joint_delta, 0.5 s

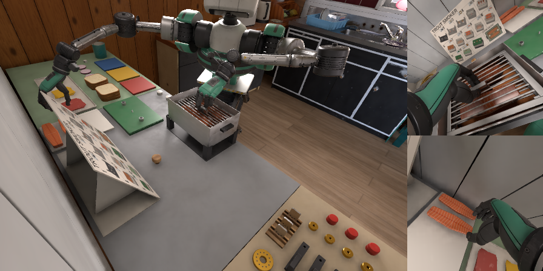R joints 108 68 -107 71 78 -51 36, 616 -521 113, 1 4 -100, 90 -43 -1, 46, tips 15 16 124, 21 78 125, 4 77 125, -13 78 122, -28 80 110. L joints 116 50 -104 138 60 -62 76, 396 32 153, 2 -9 -100, -92 40 -5, 7, tips 14 -38 124, 23 -60 125, 7 -60 126, -10 -43 56, -22 -42 51. Torso joints 230. Base. Camera 1095 291 638, -72 -25 -65, -39 92 7

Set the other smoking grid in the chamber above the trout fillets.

R500502500502496502502508t500496500i500504500m500504500r500504500l500504500 L504501505500509497497499t500501500i500499500m500499500r500500500l500500500 B500500500
